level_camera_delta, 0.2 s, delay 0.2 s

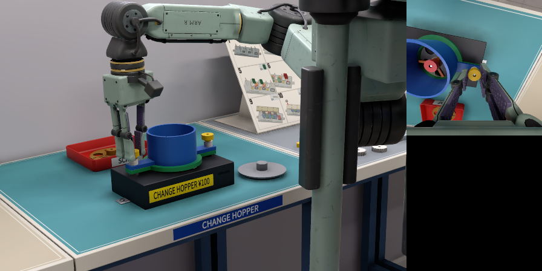R -149 374 1228, 0 100 0, -69 0 -72, 24. Base. Camera 479, -1 28 96, 100 3 0

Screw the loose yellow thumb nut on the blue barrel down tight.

R500500500500611500476
